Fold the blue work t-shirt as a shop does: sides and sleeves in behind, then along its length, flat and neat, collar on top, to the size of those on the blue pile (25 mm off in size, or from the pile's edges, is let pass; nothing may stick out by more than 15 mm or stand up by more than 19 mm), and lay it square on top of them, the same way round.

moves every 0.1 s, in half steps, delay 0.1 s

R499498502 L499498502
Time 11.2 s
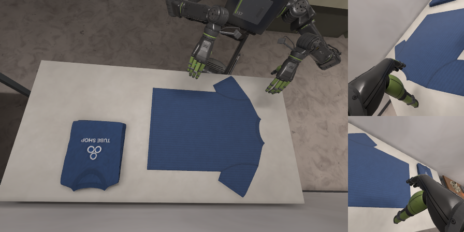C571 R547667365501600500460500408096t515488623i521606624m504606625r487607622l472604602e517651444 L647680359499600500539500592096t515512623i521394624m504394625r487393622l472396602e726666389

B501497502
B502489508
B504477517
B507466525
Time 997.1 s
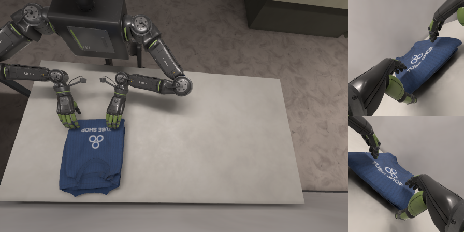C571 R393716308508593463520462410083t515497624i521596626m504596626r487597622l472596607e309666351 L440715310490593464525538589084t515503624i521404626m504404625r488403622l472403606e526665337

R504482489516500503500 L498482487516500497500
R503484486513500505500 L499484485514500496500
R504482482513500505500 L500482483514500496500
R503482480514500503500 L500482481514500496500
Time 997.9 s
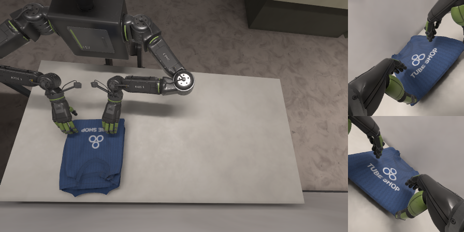C571 R394708301504599485522484404083t515497624i521596626m504596626r487597622l473594607e312655346 L440707302495599485526516595084t515503624i521404626m504404625r488403622l472403606e525653335

R487474472498498499500 L510474472498496499500
R482472468496498499500 L515472469496494501500
R481468464494498498500 L518468466495494502500
R480468461 L522468463496496501500
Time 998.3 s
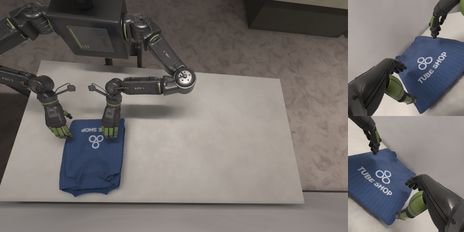C571 R390703294504599484523483404083t515497624i521596626m504596626r487597622l473594607e309652348 L442702296496599484522517596084t515503624i521404626m504404625r488403622l472403606e527650336

R477468462496500501500 L523468464496496501500
R479468463496500501500 L523470464496496501500
R479470463496500499500 L523470466496496501500
R480474467 L520472469497496501500
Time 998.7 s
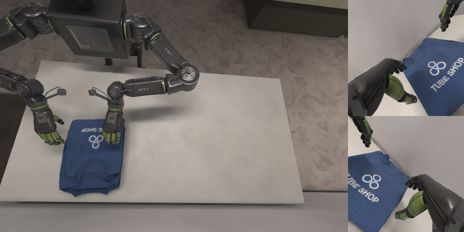C571 R386696285504598481523481405083t515497624i521596626m504596626r487597622l473594607e308649350 L447695287496598481519520596084t515503624i521404626m504404625r488403622l472403606e529647339

R482476472498498499500 L518476472497496501500
R489484483 L512484485
R498494495498500499500
R501498503
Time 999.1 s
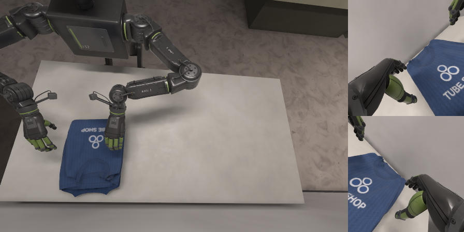C571 R382692279505598480524479405083t515497624i521596626m504596626r487597622l473594607e307648351 L450691282496598480517521596084t515503624i521404626m504404625r488403622l472403606e530646339

L499498502
hold
hold
R503500491t500512500i500489500m500489500r500489500l500494502 L499500491t500488500i500511500m500512500r500511500l500510503
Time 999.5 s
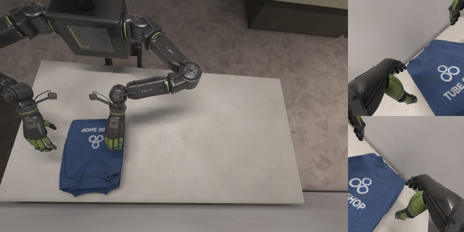C571 R382692280505598480524479405083t515497624i521596626m504596626r487597622l473594607e307648351 L450691282496598479517521596084t515503624i521404626m504404625r488403622l472403606e530646339

R507502479 L498502480l500511503
R510504472502500501500t500511500i500490500m500489500r500489500l499494501 L497504471503500499500t500489500i500511500m500511500r500511500l500509502
R509504467t500503500i500497500l499499499 L497506467t500496500i500501500m500501500l500502499
R510504465t500501500m500499500l499500499 L496506464t501486499i500506499m500504499
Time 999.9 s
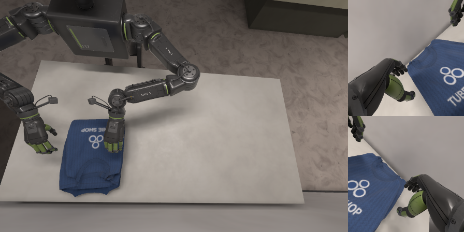C571 R384694273505598481524480405059t515510625i521584626m504583626r487584622l473583611e311649347 L449692276496598481517520597059t515490625i521416626m504416625r488416622l473416611e528647337

R511506464500498500500t501510499i500495499m500497499l499502498 L497506461500502500500t500498500i500502500m500501500
R512506460502498501500t500503500i500499500m500498500 L498506459502502501500t501489499i500508500m500505500
R513506456t501510499i500494499m500497499 L496506456t500505500i500499500m500500501
R514506454501500503500t500496500i500501500m500501500 L494506456502502501500e474498482
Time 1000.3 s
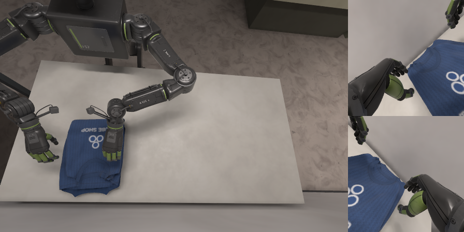C571 R387695264505598482525482405050t515516624i521581625m504581625r487583622l472585609e317649341 L448694266496598482518518597046t516482624i521422625m504419625r488417622l473415609e524648334

R514508454502498501500 L495506454
R514506454 L498506453501500498500
R512508453500500500500 L497508454501500498500
R512504453501500503500 L494506456502502501500
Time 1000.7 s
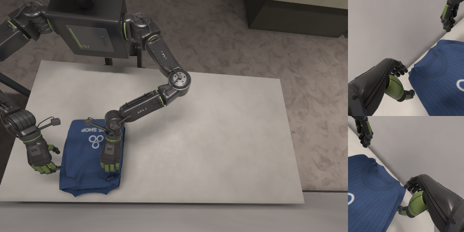C571 R389698253505599484526483405055t515512624i521582625m504582625r487583622l472585609e324650336 L447696255497599484519517597055t515488624i521418625m504418626r488417622l473415609e518648330

R513506456 L496506456
R515504459500500500500 L496506456500500500500
R511504462500498500500e540500478 L497506461501500498500
R511504464 L496504464e467500484
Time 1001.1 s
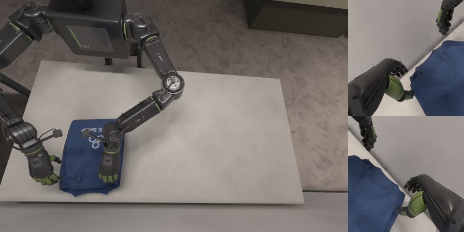C571 R392700243504599486527485405055t515512624i521582625m504582625r487583622l472585609e333650331 L446698245497599486520515597055t515488624i521418625m504418626r488417622l473415609e511650327

R509504467500500500500 L497502467500502500500
R508500471500500500500 L497500471
R505502479 L499504478500500500500
R504500489500500500500 L498500489
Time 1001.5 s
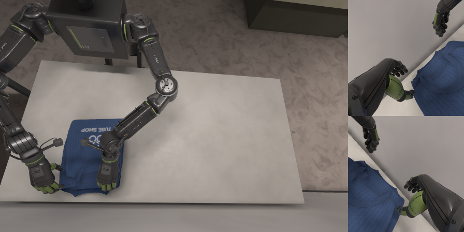C571 R394701236504599486527486405055t515512624i521582625m504582625r487583622l472585609e340651328 L446699238497599486521514597055t515488624i521418625m504418626r488417622l473415609e506650325

hold
hold
hold
L501498503
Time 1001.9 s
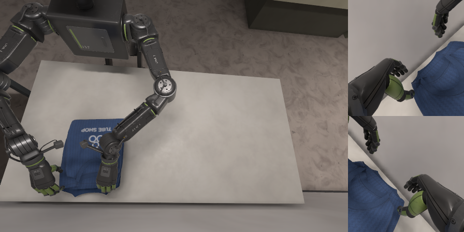C571 R394701236504599486527486405055t515512624i521582625m504582625r487583622l472585609e340652327 L445699238497599486521514597055t515488624i521418625m504418626r488417622l473415609e505650325

hold
Lt500501500i500498500
Lt500506501i501493501m500496500r500507498l500502501
Lt500514501i501488502m501488501r501527487l502517499
Lt500519499i502481499m501481500r501538468l506541484
Lt500517498i502484498m502481499r502533455l506543461
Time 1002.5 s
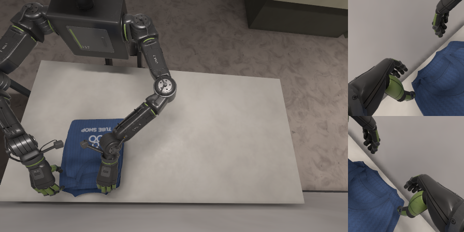C571 R394701236504599486527486405055t515512624i521582625m504582625r487583622l472585609e340652327 L446699238497599486521514597075t515498625i522407627m505410627r488437614l474427609e505650325

Lr501515460l502524455
Lr501504481l500505471
Ll500499488
Lr500500498l500499497
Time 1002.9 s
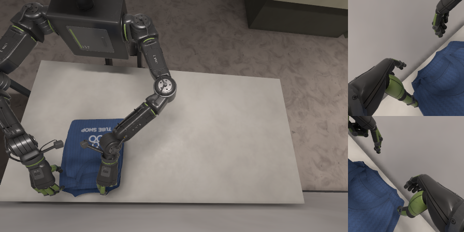C571 R394701236504599486527486405055t515512624i521582625m504582625r487583622l472585609e340652327 L446699238497599486521514597096t515512623i524394624m506394625r490460569l478461563e505650325

Rt500499500i500501500 Ll501500498
Rt500494501i500507501m500504500r500493498l500498501
Rt500486501i501516501m501512501r501473487l502483499 Lr500500498l501500499
Rt500482500i502517500m502519501r502462468l506460484
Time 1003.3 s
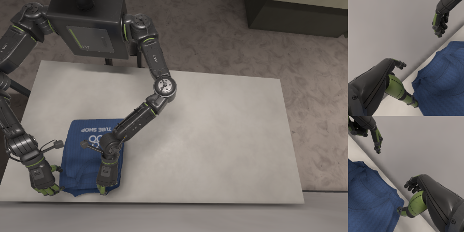C571 R394701236504599486527486405069t515505625i522591627m504587626r488571618l473580610e340652327 L446699238497599486521514597096t515512623i524394624m506394625r490460567l479461560e505650325

Rt500483498i502515498m502519500r503467456l506457461
Rr502485460l504476457
Rr501497478l500495471
Rl500501490
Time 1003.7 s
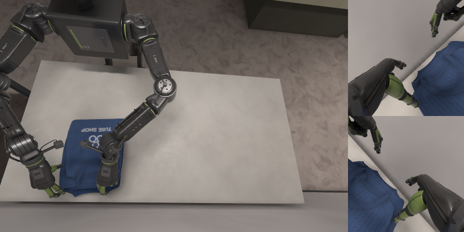C571 R394701236504599486527486405096t515489623i523605624m506606626r490540569l478539565e340652327 L446699238497599486521514597096t515512623i524394624m506394625r490460566l479461560e505650325

Rr500500498
R501500504502500501500t500511501i500489501m500489499r500500499l501500497 L501498503502500501500t500489501i500514501m500512500
R501502504504500501500r500500499 L502502505504500499500
R501504504504500501500t500514501i500488500m500489500 L502504505504500499500t500487501i500512500m500512500
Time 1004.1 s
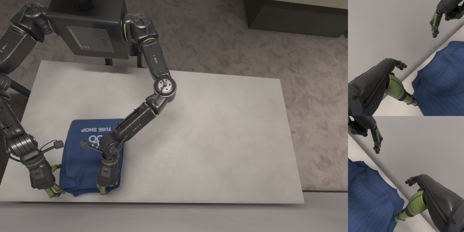C571 R394701236504599488527487405084t515497624i523596626m506597625r490540567l479539561e341652327 L446700238497599488521513597083t515503624i524406626m506404625r490460566l479461560e505650324

R501504504506500502500t500512500i500489500m500487500l500500499 L504504506504500499500t500488500i500511500m500512500
R502506507508500503500t500512500i500488500m500488500 L504504506507500498500t500488500i500512500m500512500
R502506507508500503500t500512500i500488500m500488500 L506506508509500499500t500489500i500512500m500512500
R500508506508500503500t500511500i500489500m500488500 L504506508509500499500t500489500i500510500m500512500
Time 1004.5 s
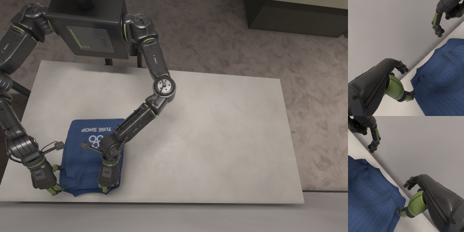C571 R394703237502600493528493404056t515511625i523582626m506583625r490540566l479539560e343652326 L447701239498600493521508597055t515489625i524420625m506418625r490460566l479461560e505651324

R501508504508500503500t500501500i500499500m500499500 L506506506507500498500t500491500i500505500m500505500
R502508505508500503500t501511498i500495499m500495499r500501498l500500498 L504508506508500496500t500498500i500504500m500505500
R502508505508500503500t500503500i500496500m500496500r500500499l500500499 L504510506510500497500t500497500
R501510504509500503500t500503500 L502508505511500500500i500502500
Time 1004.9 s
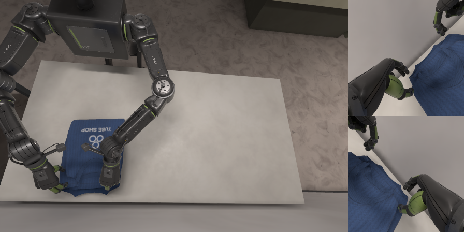C571 R395706238500600499528499404039t515521624i523575625m506575625r490540565l479539559e346652325 L448704240500600499521501598041t515482625i524427626m506426625r490460566l479461560e503651324

R499510504509500503500t500507499i500496499m500496499 L502508505511500500500t501491498i500505499m500504499r500499498l500500498
R501510503509500503500t500499500i500499500m501500500r500500501l500500501 L501510503510500497500t500499500i500499500m500501500r500499500l500499500
R501510503508500503500t500499500i500501500m500501500 L501512503508500496500i500498500m500499500l500500501
R501510503506500502500m500501501 L499510502507500498500r500500501
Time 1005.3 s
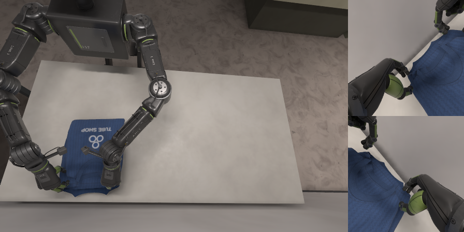C571 R395709238498600507528507404037t515521624i523573625m506573625r490540566l478539560e351653324 L448707240501600507521492597037t515479624i524427625m506427625r490459566l479461560e500652323

R499510502506500502500 L501510503504500499500
R499512502506500502500 L499510502504500499500
R499512502504500501500 L499510502504500499500
R502510501504500501500 L499510502505500498500
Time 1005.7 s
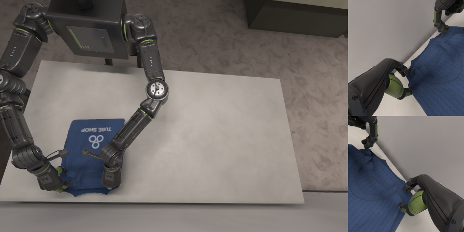C571 R395712238497599510528511405037t515521624i523573625m506573625r490540566l478539560e354655324 L448709240502599511521489597038t515480625i524426625m506426625r490460567l478461560e497654322

R502510501504500501500 L500510500505500498500
R500510500504500501500 L500508500504500499500
R499508502504500501500 L497508501
R501506503504502501500 L500508500503500499500
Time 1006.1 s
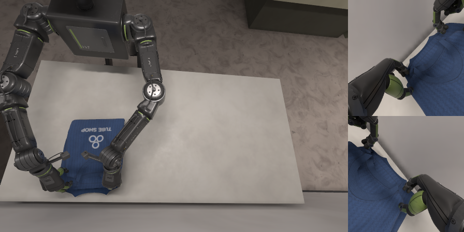C571 R395714237496599514528514405037t515521624i523573625m506573625r490540566l478539560e359656323 L448712240503599514521486597038t515480625i524426625m506426625r490460567l478461560e494655321

R502508501 L500506500503500499500
R500508500502500501500 L497506501503500499500
R499506502 L497506501503500499500
R501502503502500501500
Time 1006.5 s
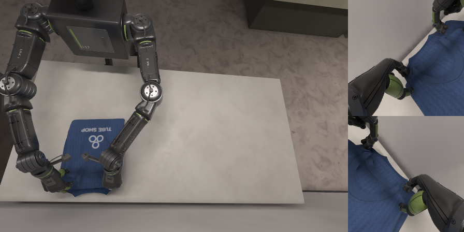C571 R395716237495599516527516405037t515521624i523573625m506573625r490540566l478539560e363657323 L448713239504599516521483596038t515480625i524426625m506426625r490460567l478461560e491656321

L499500502
hold
hold
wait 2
R498496506
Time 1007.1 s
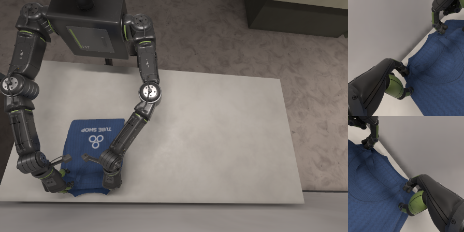C571 R395717237495599517527517405037t515521624i523573625m506573625r490540566l478539560e365657323 L448714239504599516521483596038t515480625i524426625m506426625r490460567l478461560e491656321

R497496508 L501496504
hold
hold
L499496504
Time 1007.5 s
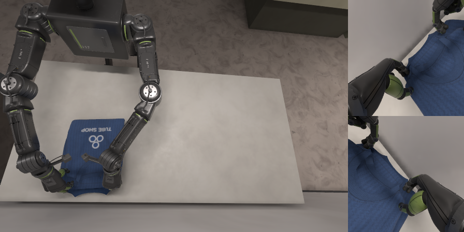C571 R395716237495599516527517405037t515521624i523573625m506573625r490540566l478539560e363657323 L448714239504599516521483596038t515480625i524426625m506426625r490460567l478461560e491656321

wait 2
L503496503500498500500
L506494502500494500500
L508492501500492500500
R499500504500502500500 L508492501500492500500
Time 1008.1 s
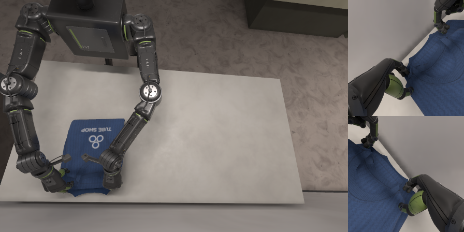C571 R395716237495599516527517405037t515521624i523573625m506573625r490540566l478539560e364657323 L449713239503599517518483597038t515480625i524426625m506426625r490460567l478461560e491656321

L509494503500492500500
R500500506 L511496506500490500500
R500502506 L510498508500488500500
R498502506 L511500510500488500500e506494500
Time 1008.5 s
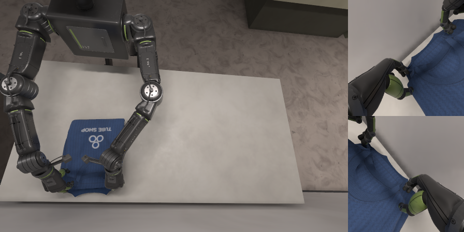C571 R395717237495598517526517405037t515521624i523573625m506573625r490540566l478539560e364658323 L451713239502599517511483598038t515480625i524426625m506426625r490460567l478461560e493655321

R500502506 L507502509500492500500
L504502508500494500500
R498502506 L501506509
R498500506 L500506506
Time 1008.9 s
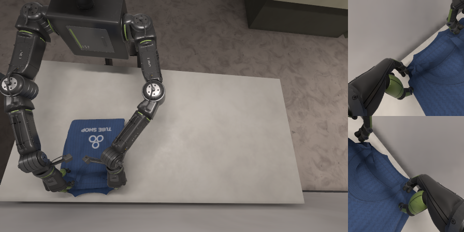C571 R395718237495598517526517405037t515521624i523573625m506573625r490540566l478539560e363658323 L452714240501598517505483598038t515480625i524426625m506426625r490460567l478461560e495654322

R500500506 L501504504
L499502504
L499500504
hold
